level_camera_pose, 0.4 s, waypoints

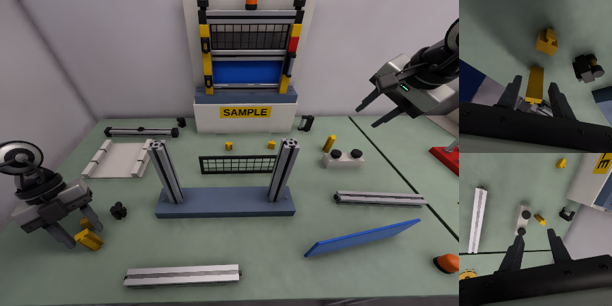R 340 234 366, 0 91 41, -52 -35 78, 41. L -339 425 158, 26 91 -31, 77 0 64, 47. Base. Head 0 45. Camera 478, 0 71 71, 100 0 0
R585558342500591541448465578041 L415606289526591469577500564047 B500500500 E500500

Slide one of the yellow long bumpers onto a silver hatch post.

R585559342 L415605289526591469576500565000 E501499
